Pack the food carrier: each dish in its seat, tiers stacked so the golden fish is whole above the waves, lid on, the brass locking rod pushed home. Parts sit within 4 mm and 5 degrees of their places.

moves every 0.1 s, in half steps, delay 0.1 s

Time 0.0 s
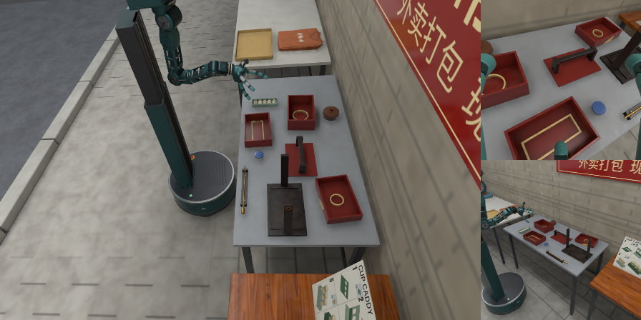C549 R488751589570551450431530434148t500416653i573542653m427542653e376747627

hold
B500500497
B500500488
B500500476
R499500498 B500500463
B500500452
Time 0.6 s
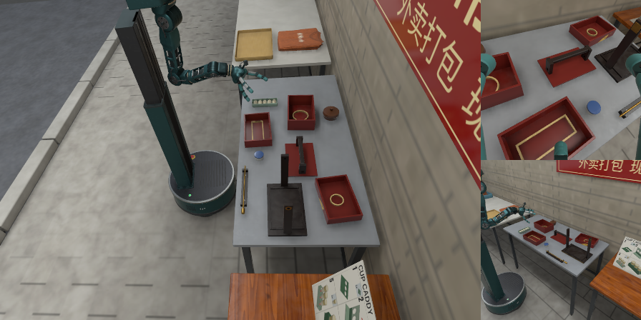C549 R486751584567551447428530438148t500416653i573542653m427542653e376747627

B500500443
R499500498 B500500436
B500500429
B500500424
B500500422
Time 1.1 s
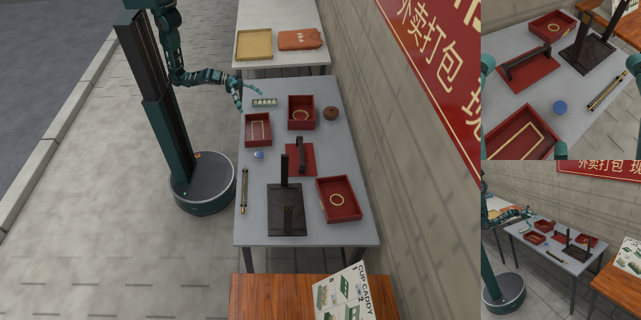C549 R476751560555551434417530454148t500416653i573542653m427542653e377747625

B500500421
B500500423
B500500425
B500500430
B500500437
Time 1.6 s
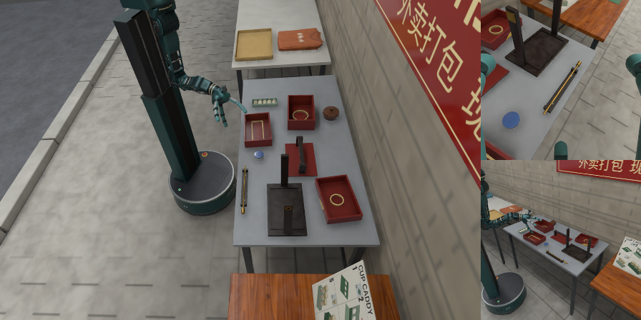C549 R454751532534552421407530479148t500416653i573542653m427542653e378747622

B500500446
B500500456
B500500467
R502500501 B500500479
hold
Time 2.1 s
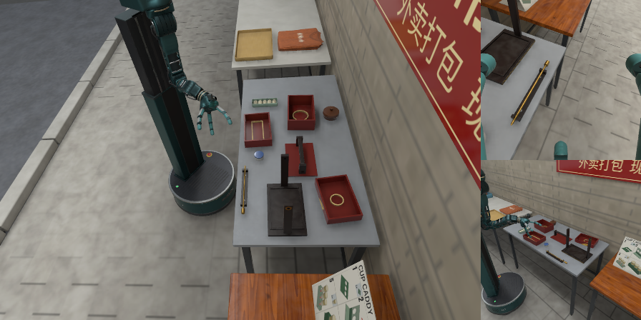C549 R436751518519552416405530497148t500416653i573542653m427542653e378747620

R502500501 B506500499
B519500501
B533500501
B545500502
B554500502
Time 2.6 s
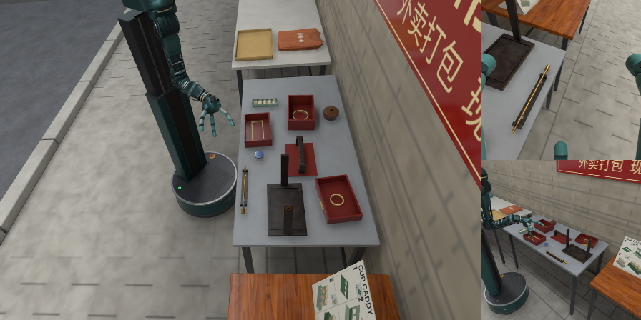C549 R441750512518551416405531498148t500416653i573542653m427542653e384747616

B560500502
B561500502
B560500502
B555500502
B546500502
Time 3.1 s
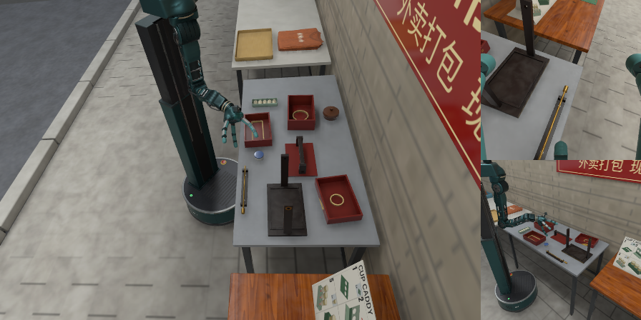C549 R466751494518552416405530498148t500416653i573542653m427542653e409747597

B535500502
B521500501
hold
hold
hold
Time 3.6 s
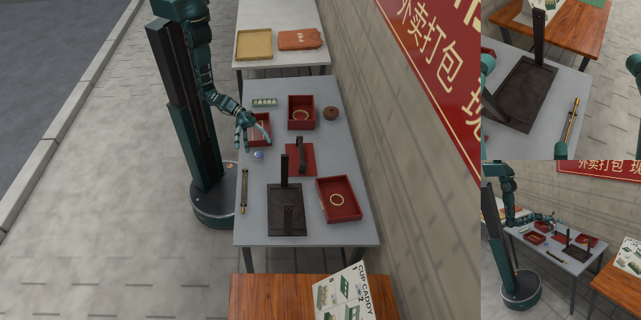C549 R480751484518552416405530498148t500416653i573542653m427542653e422747588

hold
hold
hold
hold
hold
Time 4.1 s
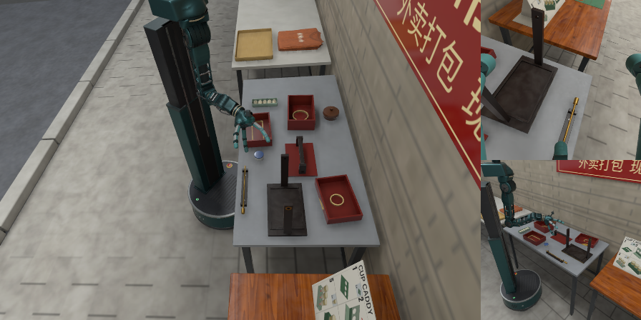C549 R479751485518552416405530498148t500416653i573542653m427542653e421747588

hold
hold
R509506515504490506500t500504500i497498500m503498500
R520514530507478514500t500509500i492495500m508495500
R525522545511468520500t500512500i490494500m510494500
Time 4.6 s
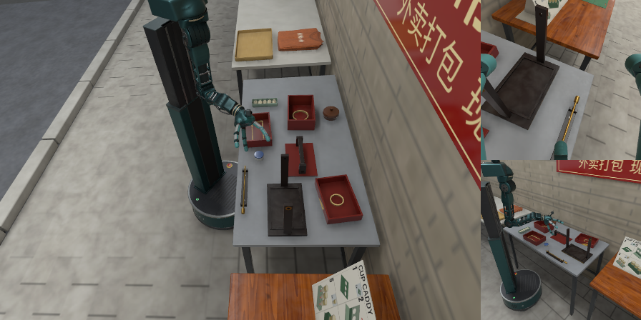C549 R480751487521554418404527493147t500418653i571541653m429541653e421747588

R528526557514460523500t500510500i491495500m509495500
R534530570514452528500t500507500i491495500m509495500
R539534579514446530500t500505500i491495500m509495500
R543538585511442531500t500505500i491495500m509495500
R544538586508440532500t500506500i491495500m509495500
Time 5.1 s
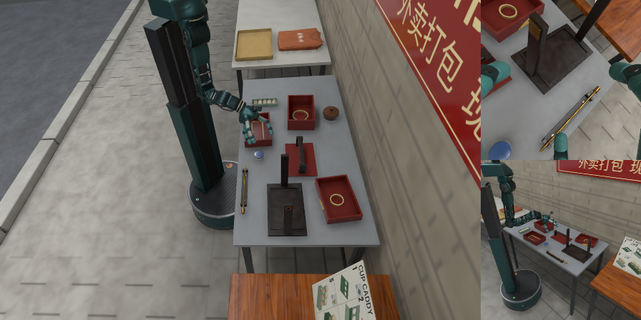C549 R489760505536569437411507456115t500432653i556532653m444532653e422747587

R543540589505440530500t500507500i490494500m510494500
R542540591502438527500t500508500i490494500m510494500
R543540594500438526500t500508500i490494500m510494500
R542540596498438525500t500508500i490494500m510494500
R544540598494436524500t500508500i490494500m510494500
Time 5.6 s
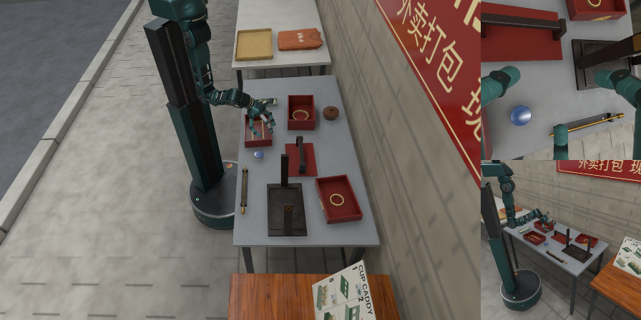C549 R500770528544580459443489418089t500442653i543525653m457525653e423747581

R544540596492436520500t500508500i489494500m511494500
R545542599490436518500t500510500i489494500m511494500
R545542601489434517500t500512500i494496500m506496500
R544540603488436514500t500512500i495497500m505497500
R544542603486436514500t500513500i497498500m503498500
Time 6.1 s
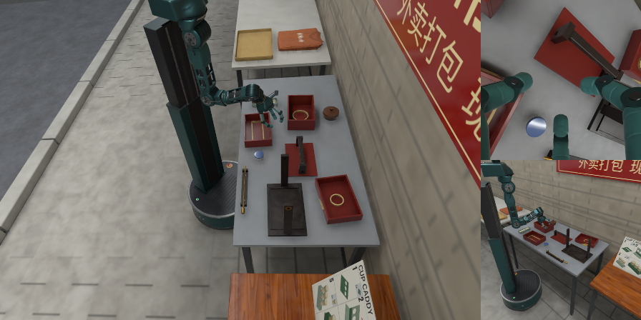C549 R513782557547586480507474404055t500458653i529516653m471516653e428748576

R544542603484436513500t500504499i494497498m506497498
R543540605484436513500t500514495i480489491m520489491
R543538605483438510500t500504500i499500500m501500500
R541536604481438509500t500510498i492495497m508495497
R539532599479442509500t500498502i510506504m490506504
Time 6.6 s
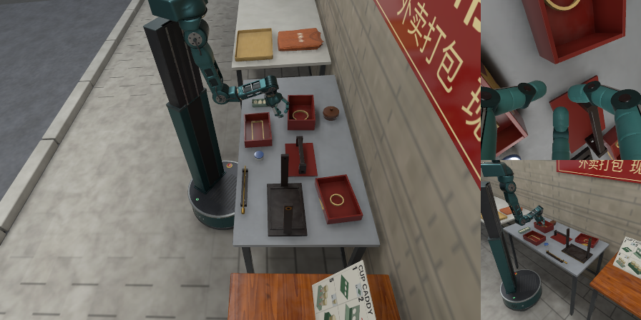C549 R524792583545589491557464426025t500473650i516509648m484509648e443746576

R534528590482446508500
R528522579484452508500
R524514568484458508500
R520506556485466509500
R514502545488472508500
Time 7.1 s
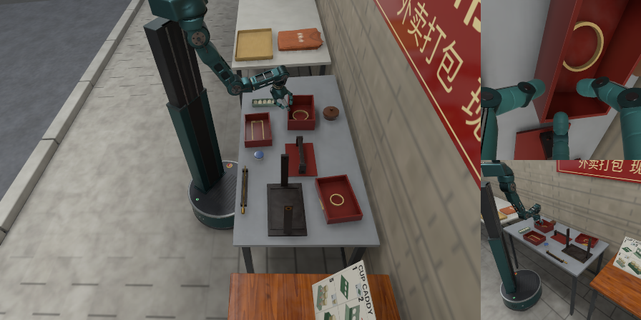C549 R533800607540592496587461472041t500471652i525515652m475515652e461740586

R510502534491476507500
R507500525493482506500
R505498515497490503500
hold
hold
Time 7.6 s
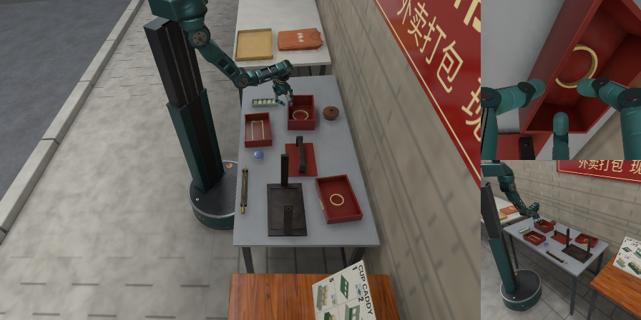C549 R535800615536593496593464489042t500471652i525515652m475515652e469735592

R501500498500500500500
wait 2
R501522503t500502500i498499500m502499500
R505544504500498500500t500504500i496498500m504498500
R505552504
R505546504502498501500t500501500i499499500m501499500
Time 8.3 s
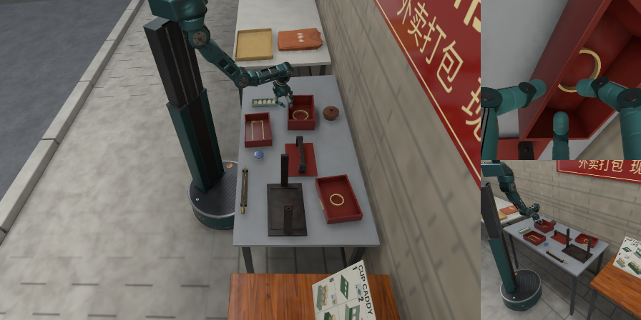C549 R536805615536593496593464490038t500473652i524514652m476514652e470734593

R505540504t500508497i489494495m511494495
R505528504500498500500t500501500i499499500m501499500
R502516501t500507498i491495497m509495497
R500504500t500497502i504502503m496502503
Ri503502502m497502502
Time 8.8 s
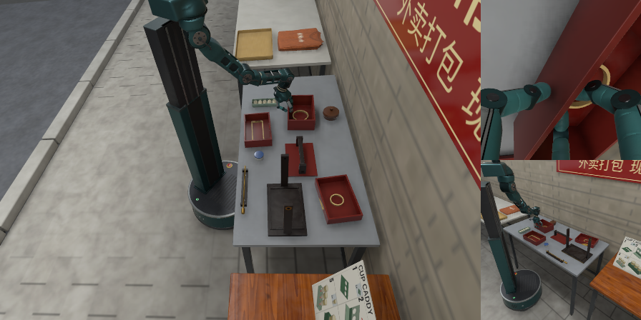C549 R537814616536593496593464491025t500478651i518510650m482510650e475731594

hold
Rt500502501i499499501m501499501
Rt500505500i496498500m504498500
Rt500505500i495497500m505497500
Rt500506500i495497500m505497500
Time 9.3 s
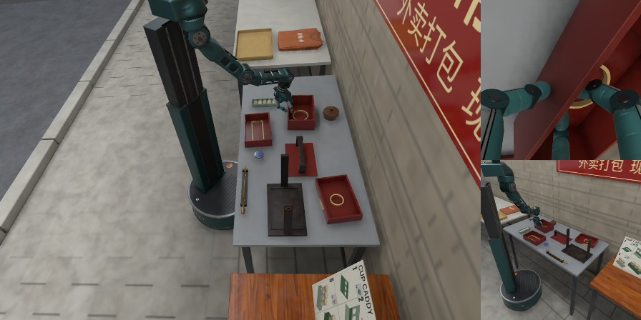C549 R537814616536593496593464491028t500478653i519511653m481511653e475731594

Rt500501500i495497500m505497500
Ri495497500m505497500
Rt500499499i495497499m505497499
Ri495497500m505497500
Ri495497500m505497500
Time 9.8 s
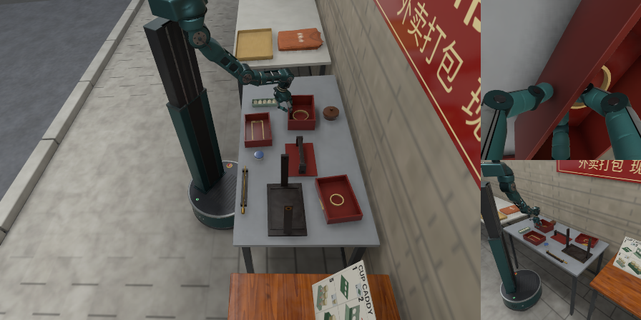C549 R537814616536593496593464491014t500481653i511507653m489507653e475731594

Ri495497500m505497500
Ri495497499m505497499
Rt500513494i484491489m516491489
Rt500525486i471483474m529483474
Rt500533478i463479460m537479460
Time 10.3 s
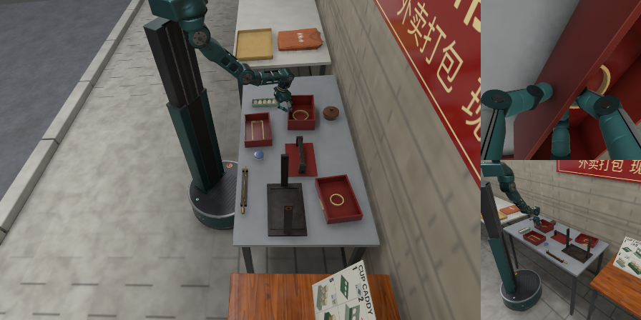C549 R537814616536593496593464491006t500481652i507504653m493504653e475731594

Ri464479462m536479462
Rt500531480
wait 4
R500496500
hold
hold
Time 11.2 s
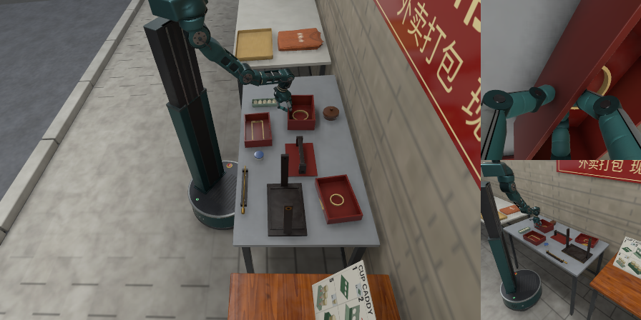C549 R537814616535594496593465491002t500484650i505503651m495503651e475731594

hold
R500472500
R502446496500502494500
R509422489501510483500
R512406477498516473500
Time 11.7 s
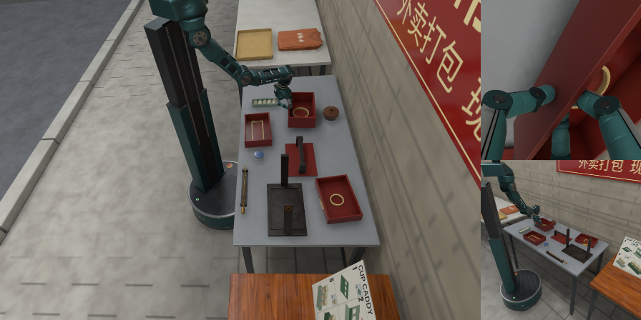C549 R537808616536593497593464490002t500484650i505503651m495503651e472733593

R522394462496522462500
R532394450497526455500
R538396444497528455500
R539400443497526460500
R536408444496522464500
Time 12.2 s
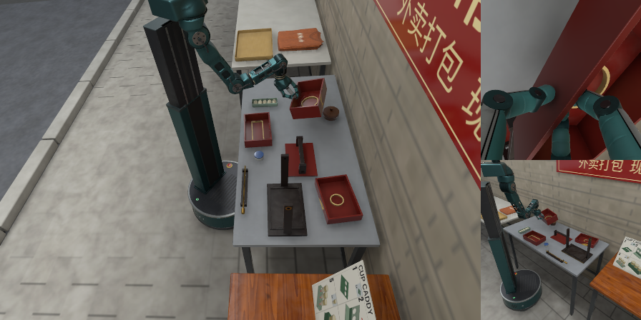C549 R546779603563576483571435473002t500484651i505503651m495503651e461740588

R531416446496518468500
R526426454496516472500
R523434460497514477500
R518446466497512481500
R515456474496510483500
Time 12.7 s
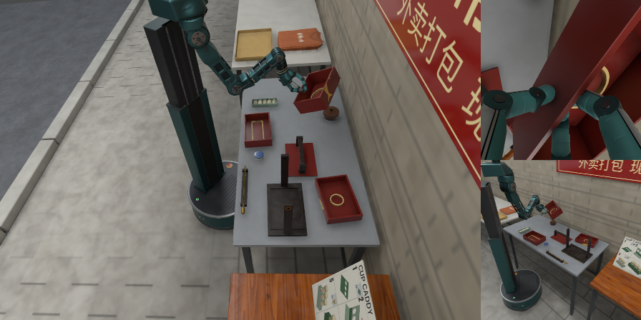C549 R554759590575559471549420465002t500484651i505503651m495503651e461740586

R508476486
R502490496
hold
hold
hold
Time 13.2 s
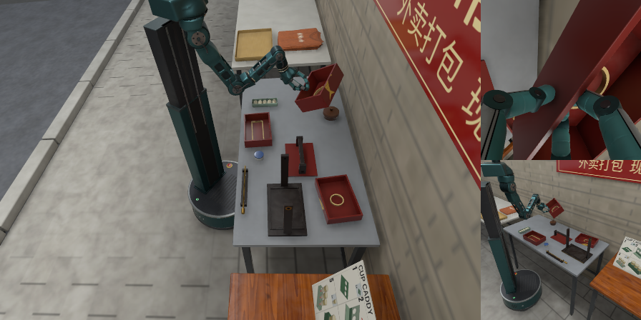C549 R555755587577555468544417464002t500484651i505503651m495503651e462740585

R500498500498500495500
R498498499
R497498501499500497500
hold
hold
hold
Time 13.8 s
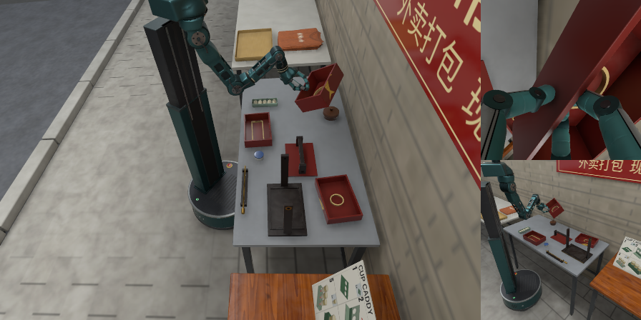C549 R555755587578554467543417465002t500484651i505503651m495503651e461740585

B496500497
B484500489
B467501477
R490494504 B455501468
R485490507 B450502466
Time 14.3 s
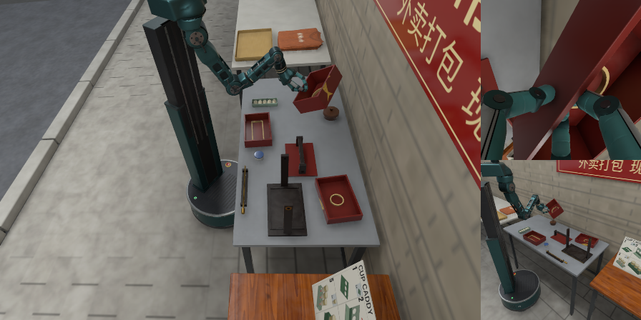C549 R551756585576555465542417463002t500484651i505503651m495503651e456740588

B452501467
B462501474
B478500485
R512506493 B494500491
B501500484
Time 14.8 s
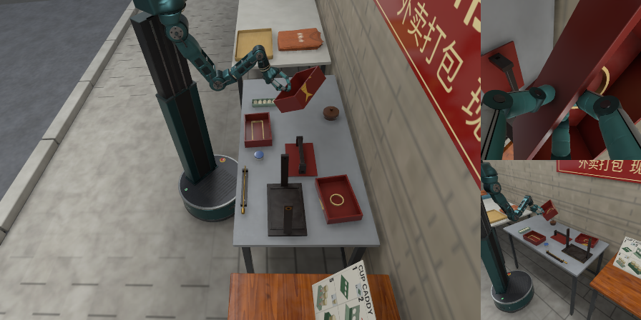C549 R531754587573553457537416460002t500484651i505503651m495503651e439740597

R504502491 B501500466
B500500449
R489492502 B500500439
B500500436
B500500439
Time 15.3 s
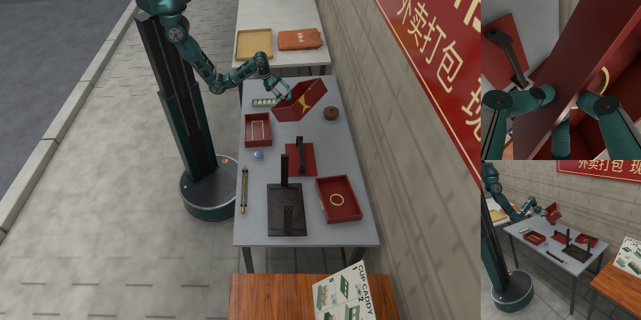C549 R528755566566554448532417454002t500484651i505503651m495503651e437740590

B500500450
B500500466
B501500485
R498494508 B506500499
B516500507
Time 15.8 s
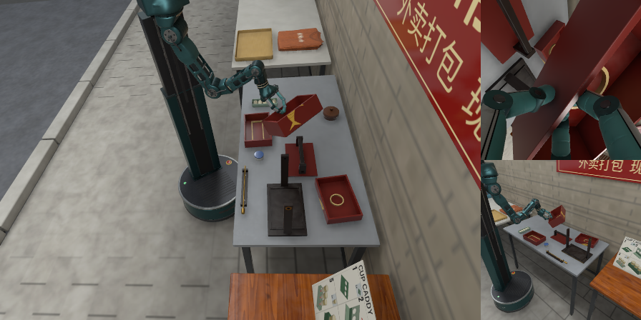C549 R520755544557554438524417450002t500484651i505503651m495503651e434740583

B530501512
B542501515
B552501517
B559501518
R500500496 B563501521
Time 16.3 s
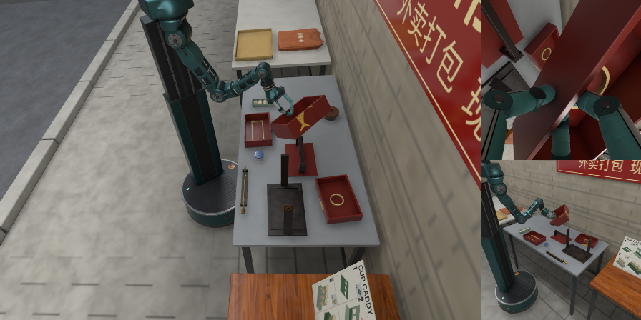C549 R529755538559554440526417451002t500484651i505503651m495503651e444740570

R498498504 B564501522
B561501521
B557501520
B550501517
R496496502 B541501514
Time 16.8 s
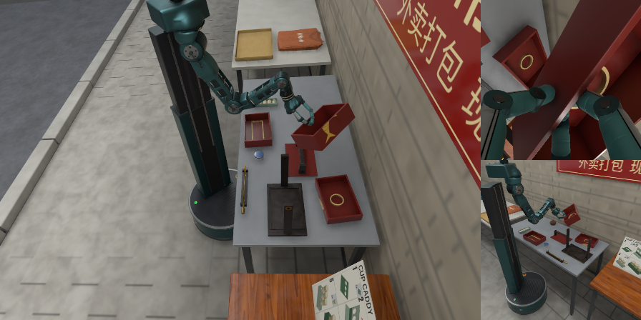C549 R551755520563554445530417453002t500484651i505503651m495503651e463740546

B529501509
B515500504
hold
hold
hold
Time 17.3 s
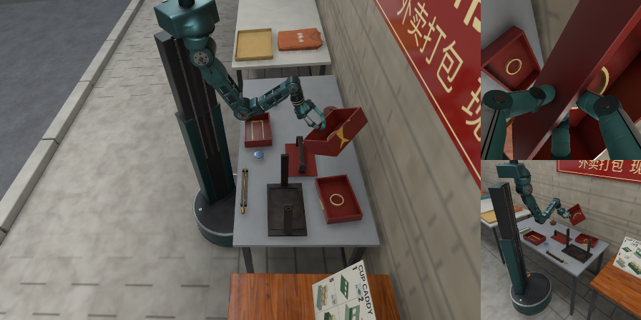C549 R563756511565554447532417454002t500484651i505503651m495503651e472740536

hold
hold
hold
hold
hold
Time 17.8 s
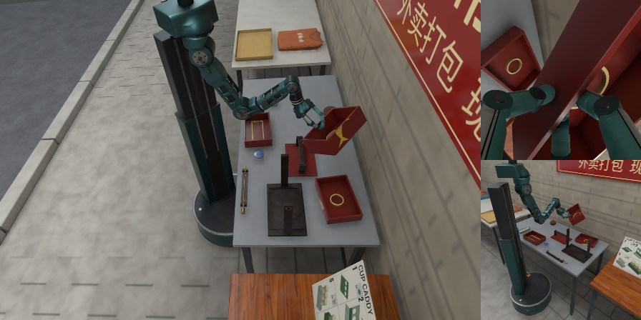C549 R562755512565554447532417454002t500484651i505503651m495503651e471740537

hold
hold
R500502500
R500512498e500512500
R498524500e500528500
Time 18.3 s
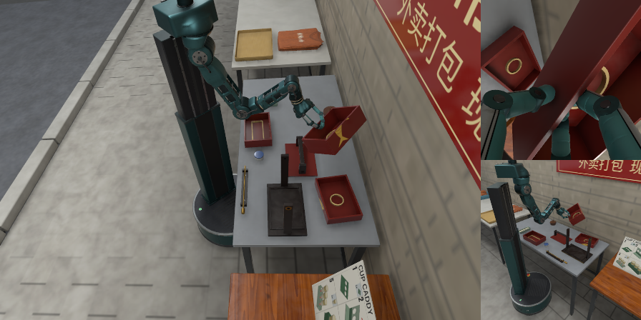C549 R562755512566554447531417454002t500484651i505503651m495503651e471740537

R496536502e500540500
R498544502e498544500
R498552502e496546500
R498546500e498544500
R498542500e498542500
